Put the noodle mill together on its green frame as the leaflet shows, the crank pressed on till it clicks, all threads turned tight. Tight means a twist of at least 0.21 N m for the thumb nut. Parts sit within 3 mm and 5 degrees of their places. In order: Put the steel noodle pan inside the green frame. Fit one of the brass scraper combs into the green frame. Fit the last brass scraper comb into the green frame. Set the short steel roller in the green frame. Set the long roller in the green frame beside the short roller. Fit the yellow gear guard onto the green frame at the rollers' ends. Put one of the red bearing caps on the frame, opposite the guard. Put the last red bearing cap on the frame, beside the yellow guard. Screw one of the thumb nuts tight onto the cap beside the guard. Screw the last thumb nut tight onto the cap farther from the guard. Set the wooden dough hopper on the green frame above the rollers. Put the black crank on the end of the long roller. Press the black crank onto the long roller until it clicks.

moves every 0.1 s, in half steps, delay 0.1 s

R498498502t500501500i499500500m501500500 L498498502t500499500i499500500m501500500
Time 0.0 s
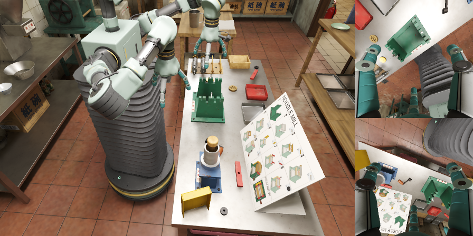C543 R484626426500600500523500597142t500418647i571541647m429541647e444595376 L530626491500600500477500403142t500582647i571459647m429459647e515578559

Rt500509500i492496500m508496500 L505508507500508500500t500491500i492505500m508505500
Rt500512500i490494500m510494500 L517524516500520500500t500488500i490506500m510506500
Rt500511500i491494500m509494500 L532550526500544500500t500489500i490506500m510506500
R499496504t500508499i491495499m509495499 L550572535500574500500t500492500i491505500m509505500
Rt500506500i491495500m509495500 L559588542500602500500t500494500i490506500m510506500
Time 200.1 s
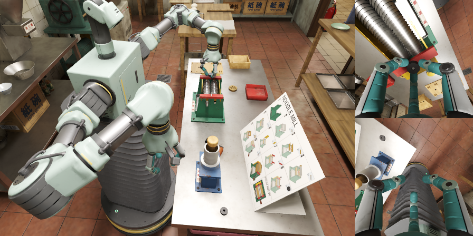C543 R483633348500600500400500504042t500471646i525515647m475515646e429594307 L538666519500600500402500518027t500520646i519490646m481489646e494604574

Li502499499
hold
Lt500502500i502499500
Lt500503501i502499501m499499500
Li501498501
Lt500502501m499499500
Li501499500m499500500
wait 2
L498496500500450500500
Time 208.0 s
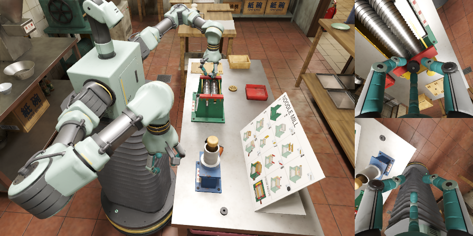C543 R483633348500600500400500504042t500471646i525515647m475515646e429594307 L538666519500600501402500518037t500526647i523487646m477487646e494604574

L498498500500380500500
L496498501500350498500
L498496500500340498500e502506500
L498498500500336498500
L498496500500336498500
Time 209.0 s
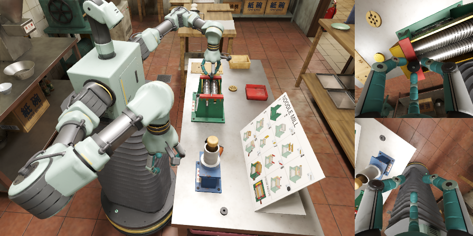C543 R483633348500600500400500504042t500471646i525515647m475515646e429594307 L538666519500600501505501400037t500526647i523487646m477487646e495608574

L498498500500334498500
L498498500500334498500
L498498500500334500500
L498498500500334498500
L498498500500334498500
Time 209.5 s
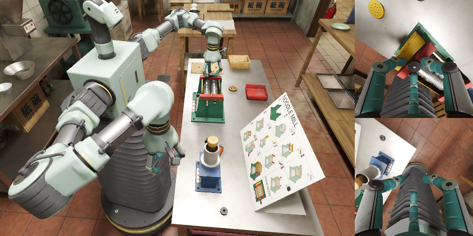C543 R483633348500600500400500504042t500471646i525515647m475515646e429594307 L538666519500600501592500460037t500526647i523487646m477487646e495609574

L498498500500334498500
L498498500500334498500t500494500i496502500m504502500e506508497
L498496500500334498500
L498496498500360498500t500494499i496502500m504502500
L496498499498408500500i496502500m504502500
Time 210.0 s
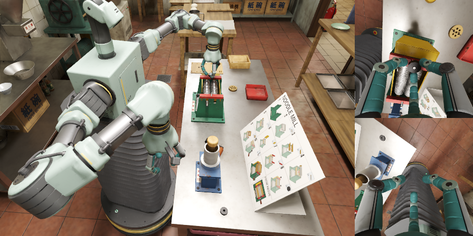C543 R483633348500600500400500504042t500471646i525515647m475515646e429594307 L538666519500600501569499572029t500521647i520488646m480488647e495612574

L496498501500478500500t500495498i495503498m505503498
L496498501500550500500t500486494i486508492m514509492
L496498501500602500500t500479489i478513486m523513485
L496496501500634502500t500478489i478514485m525514484e502488498
L496496501500646502500m525513485
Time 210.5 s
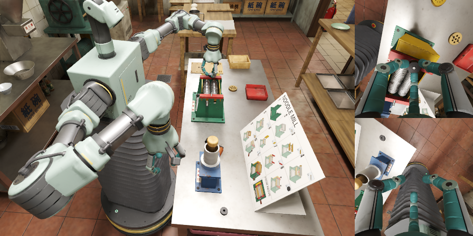C543 R483633348500600500400500504042t500471646i525515647m475515646e429594307 L538666519500600501565499576023t500519646i516489645m482491646e495612574

L496496499500650502500i480515486m525512485
L496496499500650502500
L494496499500650500500
L494496501500650500500e500484498
L494494501500650500500
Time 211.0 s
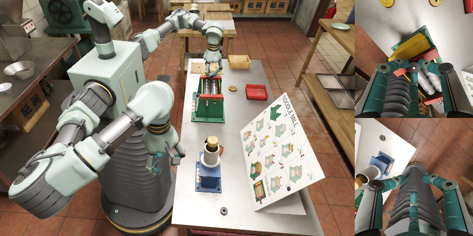C543 R483633348500600500400500504042t500471646i525515647m475515646e429594307 L538666519500600501599500489022t500519646i516490645m483491645e495610574

L496494501500650502500
L496496501500650502500
L496496501500650502500
L496494501500650502500
L496494499500642500500
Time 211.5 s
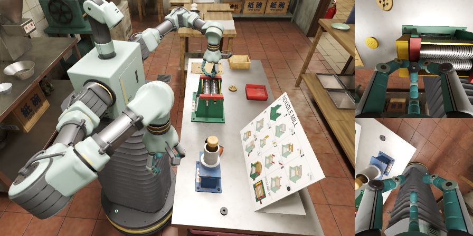C543 R483633348500600500400500504042t500471646i525515647m475515646e429594307 L538666519500600500536500407022t500519646i516490645m483491645e494608574

L496494499500624500500
L496494499500608500500
L496494501502596500500
L496494501502592500500i480517486m524511486e503486495
L496494501502590500500
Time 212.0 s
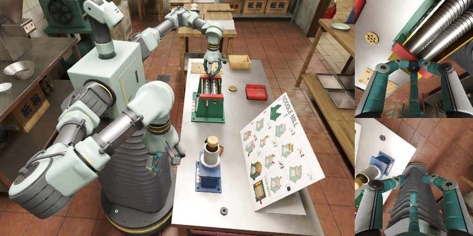C543 R483633348500600500400500504042t500471646i525515647m475515646e429594307 L538666519500600500466500406022t500519646i516489645m483491645e494607574

L496494501500590502500
L496494501500590502500
L496494501500592502500
L494494501500592500500t500480489i482520486m525510485
L494494501500592500500
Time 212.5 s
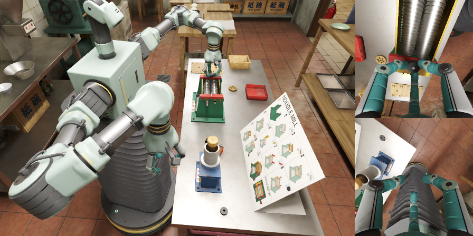C543 R483633348500600500400500504042t500471646i525515647m475515646e429594307 L538666519500600500416500446022t500518646i514486645m482492646e494606574

L496494501500592500500i484523486m527507485
L496494501500590500500i485525486
L496494501500592500500i486527486m528505485
L496494501500578500500
L496494501500554500500i488529486m529503485
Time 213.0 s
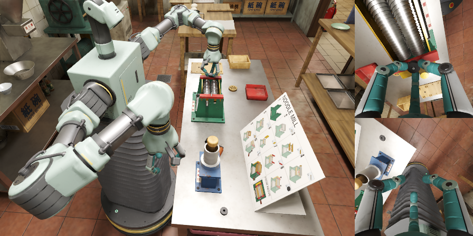C543 R483633348500600500400500504042t500471646i525515647m475515646e429594307 L538666519500600500400500502023t500518646i511484645m481494645e494605574

Lt499480489i489531485m529501485
Lt499480489i490533485m527499486
Lt499480489i490534484m526497487
L495494495
L495496497500500500500t499480489i489534484m525496488
hold
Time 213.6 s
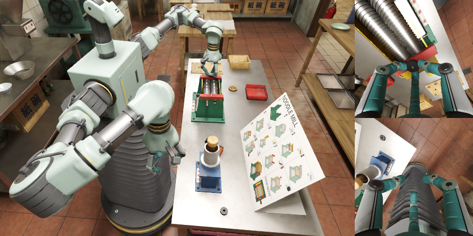C543 R483633348500600500400500504042t500471646i525515647m475515646e429594307 L538666520500600500402500518021t500518645i512482645m484495644e494605574

Lt499480489m525495488
hold
Lt499483491i486528485m521501490
Lt500493497i494513496m508501497
Lt500501500i501500500m499500500
Lt500502500i502499500m499499500
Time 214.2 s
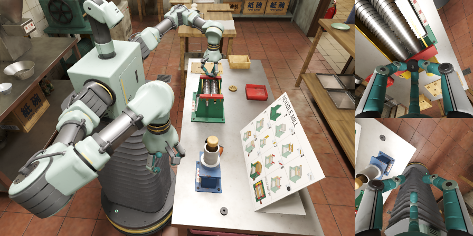C543 R483633348500600500400500504042t500471646i525515647m475515646e429594307 L538666519500600500401500517022t500519646i512482645m484494645e494605574

Lt500503500i504499500m499498500
Lt500503499i505500500m498498499
Lt500506500i507500501m496495500
Li508503501m495493501
Lt500504501i506504501
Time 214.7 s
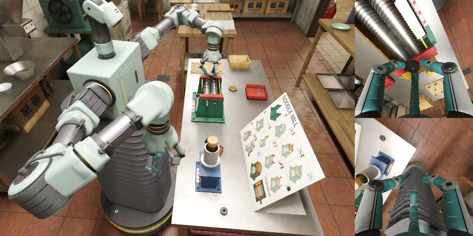C543 R483633348500600500400500504042t500471646i525515647m475515646e429594307 L538666519500600500402500518034t500525646i518481646m479490645e494605574

Lt500502501i504504501
Lm499499501
Lt500501500i501502500
Li501501500
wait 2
R512514498500498500500t500499500i501500500m499500500 L495472497
R530534498500494500500 L491444491502492500500
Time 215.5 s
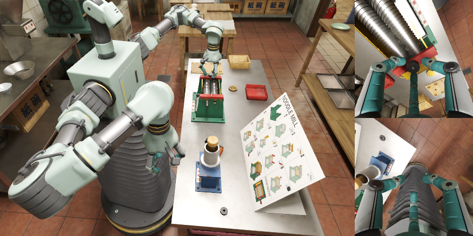C543 R483633348500600500400500504042t500471646i525515647m475515646e429594307 L538666519500600500402500518040t500528646i524486647m476486647e494605574

R554562496500490500500 L480410477502466498500
R572580495500484500500 L468392462500434500500
R584594494500476498500 L456384450500396500500
R588600493500470498500 L449384443500368500500
R590602493500466498500 L447396445500352500500
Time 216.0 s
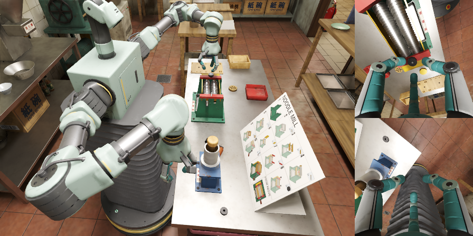C543 R493644347499600500400499496044t500470646i526515647m474515646e436598307 L534651514500600500400500491040t500528646i524486647m476486647e495599572

R590602493500464498500 L452410451500352498500
R590602495500462498500 L462432461500376498500e515464476
R590604495500462498500 L472450472500408500500
R592604494500462498500 L481468483500446500500
R592602494500462498500
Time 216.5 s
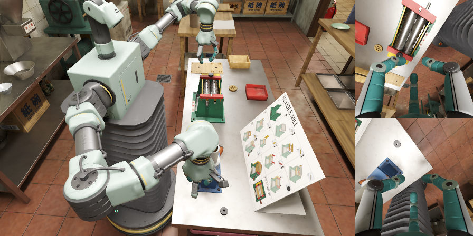C543 R509663346500600500403500475044t500470646i526515647m474515646e450605310 L527636506500600501439501420040t500528646i524486647m476486647e498591567

R590600495500464498500 L493492497498490500500
R584596495500464498500
R576586495500468498500
R564574496500472498500 L498498500500500500500
R550556497500480498500 L498498500
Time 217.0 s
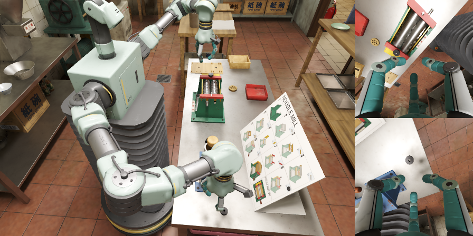C543 R528684345500600500414500450044t500470646i526515647m474515646e464614317 L525633504500600500454500411040t500528646i524486647m476486647e498590567

R536542497500486498500
R522524499
hold
hold
hold
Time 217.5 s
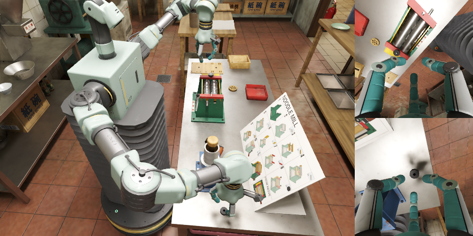C543 R536693344500600500419500442044t500470646i526515647m474515646e470619321 L525633504500600500454500411040t500528646i524486647m476486647e498590567

hold
hold
hold
R498496500
R498496502
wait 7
R497516496
R497536492
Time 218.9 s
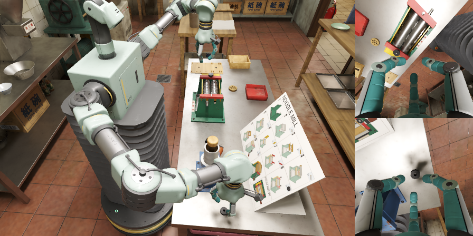C543 R536693344500600500419500442044t500470646i526515647m474515646e471619321 L525633504500600500454500411040t500528646i524486647m476486647e498590567

R497554492
R497560494
R497556496498500500500
R498552498
R496536501
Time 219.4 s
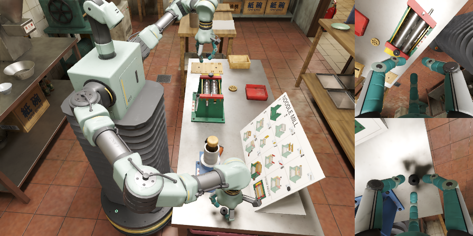C543 R536702343500600500419500442044t500470646i526515647m474515646e471624322 L525633504500600500454500411040t500528646i524486647m476486647e498590567

R496520501500500500500
hold
Rt500504500i496498500m503498500
Rt500511500i490495500m510495500
R498496500t500504499i494497498m505497498
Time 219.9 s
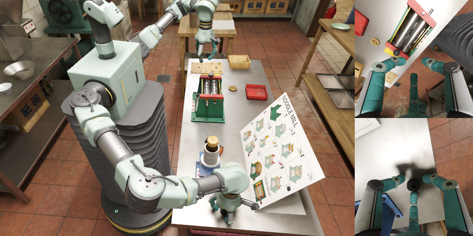C543 R536707343500600500419500442044t500470646i526515647m474515646e472627322 L525633504500600500454500411040t500528646i524486647m476486647e498590567

Rt500501500i498499500m502499500
Rt500502500i499499500m502499500
Rt500507498i492495497m508496498
Rt500502500i498499500m501499500
Rt500501499i498499499m502499499
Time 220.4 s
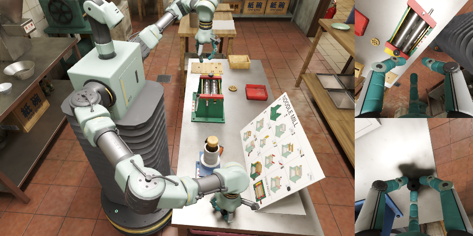C543 R536707343500600500419500442026t500479646i518510646m481511646e472627322 L525633504500600500454500411040t500528646i524486647m476486647e498590567

Rt500507497i491495496m509495496
Rt500514494i483490491m517490491
Rt500515494i482489490m518489490
Rt500514494
hold
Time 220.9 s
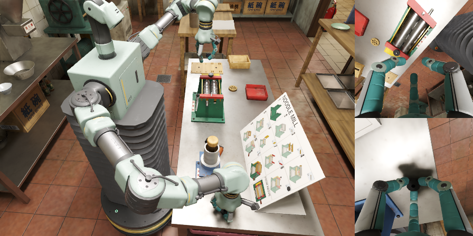C543 R536707343500600500419500442023t500480645i516509645m483510645e472627322 L525633504500600500454500411040t500528646i524486647m476486647e498590567

Ri484490491m516490491
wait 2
R498470500500498500500
R498440500500494500500
R498400502500480500500
R497376507500466500500
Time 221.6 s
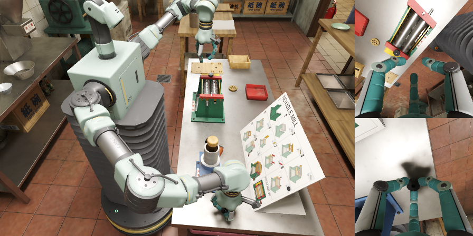C543 R536702343500600500420500440023t500480646i516509645m483510645e472625322 L525633504500600500454500411040t500528646i524486647m476486647e498590567

R496358513500444500500
R496350517500426500500
R496346525500412500500
R495346533500404502500
R494350543500400502500
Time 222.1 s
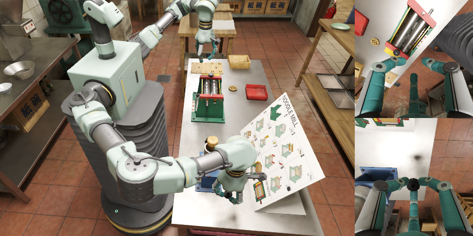C543 R536675346500600500451500413023t500480646i516509645m483510645e470609321 L525633504500600500454500411040t500528646i524486647m476486647e498590567

R494354553500398502500
R492362568500396500500
R490370582500396500500i485489491m516489491
R488384599500396500500
R489402613500396500500
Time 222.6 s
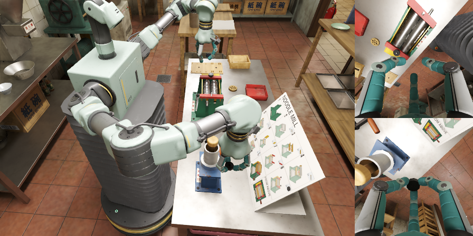C543 R535648358500600500518500402023t500480646i516509645m483510645e471591327 L525633504500600500454500411040t500528646i524486647m476486647e498590567

R487426629500396502500
R487450642500396502500
R486478648500396502500
R486500648502396500500
R485526644502396500500
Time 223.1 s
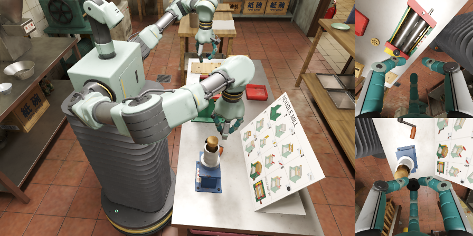C543 R534637381500600499572500431023t500480646i516509645m483510645e477580339 L525633504500600500454500411040t500528646i524486647m476486647e498590567

R486544636502400500500
R487556619502410500500
R488560597502422500500
R492556568502440500500m515488491
R492548542500458500500
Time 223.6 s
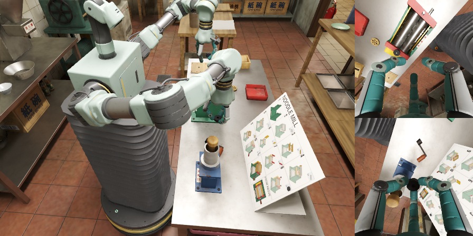C543 R532646408500600500600500493023t500480646i516509645m483510645e488582352 L525633504500600500454500411040t500528646i524486647m476486647e498590567

R495530519
R495516507500490500500
hold
hold
hold
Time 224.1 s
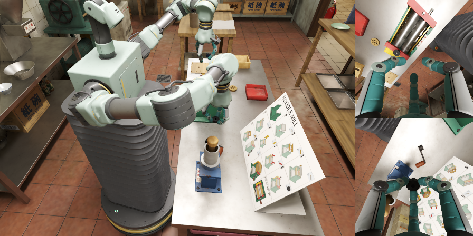C543 R531651412499600500600501508023t500480646i516509645m483509645e491585355 L525633504500600500454500411040t500528646i524486647m476486647e498590567

B500501500
B499506500
B497517501
B494529501
B492541501
Rt500515493i486489491m515489491 B490550501
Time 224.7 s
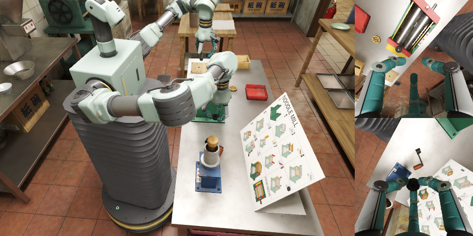C543 R532651419500600500600500508023t500480646i516509645m483509645e492586361 L526633510500600501454501411040t500528646i524486647m476486647e498590573

B489557502
B488560502
B488561501
B488558501
B489553501
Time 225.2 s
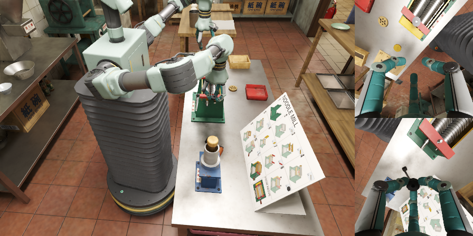C543 R534651448500600499600500508023t500480646i516509645m483509645e494585389 L527633540500600500455500411040t500528646i524486647m476486647e499590602

B491545502
B493536501
B495524501
hold
hold
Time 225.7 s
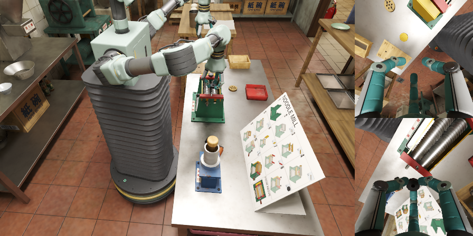C543 R535651471500600499600501509023t500480646i516509645m483509645e495586411 L528633563500600500455500411040t500528646i524486647m476486647e501590623

hold
hold
hold
hold
hold
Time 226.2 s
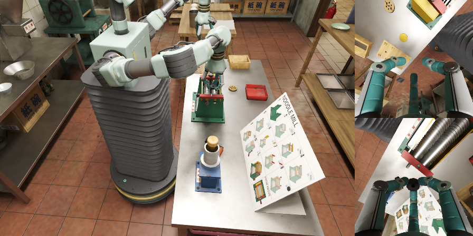C543 R535651469500600500600500508023t500480646i516509645m483509645e495586411 L528633561500600500455500411040t500528646i524486647m476486647e500590624

hold
hold
Rt500515492i487488491
hold
hold
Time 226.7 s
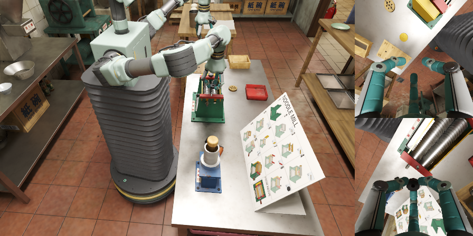C543 R535651469500600500600500509023t500479646i516508645m483509645e495586412 L528633561500600500455500411040t500528646i524486647m476486647e500590624

hold
hold
R496512511
R495526523i486489492m514488492
R495536531
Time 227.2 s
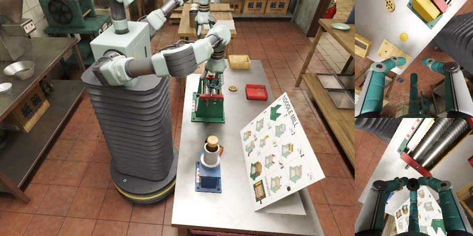C543 R535651470500600500600500508023t500479645i516508645m483509645e496586412 L528633562500600500455500411040t500528646i524486647m476486647e500590624

R495532531
R495522521
R496510511502500498500
hold
hold
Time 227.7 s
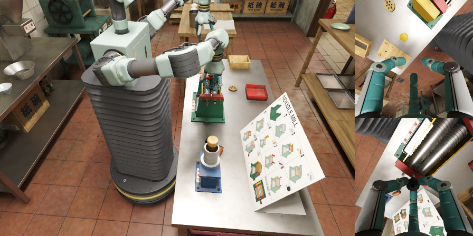C543 R535657475500600500600500509023t500479645i516508645m483509645e499589415 L528633562500600500455500411040t500528646i524486647m476486647e500590624

hold
hold
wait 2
R497498496
hold
hold
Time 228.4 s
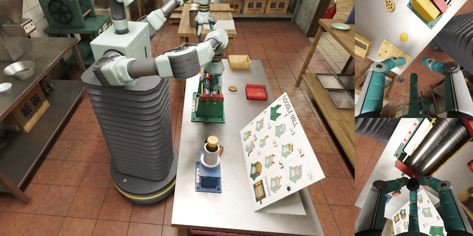C543 R535657475500600500600500509023t500479645i516508645m483509645e499589415 L528633562500600500455500411040t500528646i524486647m476486647e500590624

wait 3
R496500499
R496504499
R498508498
R498512498
R498512500
